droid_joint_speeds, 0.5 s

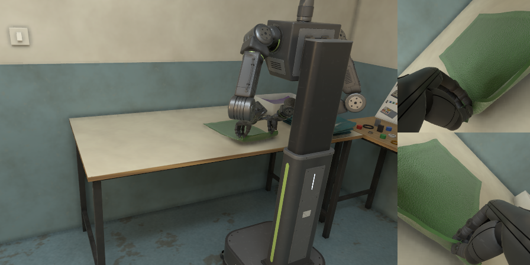R joints -31 18 -41 117 -41 -57 56, 242 -71 47, 5 0 -100, 100 0 5, 0, tips 14 28 104, 19 40 105, 4 39 106, -10 38 103, -23 40 92. L joints -31 29 -43 121 -38 -57 64, 231 111 47, 5 0 -100, -100 0 -5, 0, tips 13 -37 102, 17 -50 105, 3 -48 104, -10 -44 102, -23 -45 92. Torso joints 870. Base. Camera -1074 1058 658, 83 -43 -36, -44 -89 6

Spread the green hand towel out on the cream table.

[-0.02, -0.01, 0.00, -0.08, 0.01, 0.05, 0.04, 1.00, 0.000, 0.000, 0.000, 0.000, 0.000, 0.000, 0.000, 0.000, 0.000, 0.000, 0.000, 0.000, 0.000, 0.000, 0.000, -0.02, -0.02, 0.00, -0.09, 0.00, 0.04, 0.02, 1.00, 0.000, 0.000, 0.000, 0.000, 0.000, 0.000, 0.000, 0.000, 0.000, 0.000, 0.000, 0.000, 0.000, 0.000, 0.000, 0.000, 0.000, 0.000, 0.000]
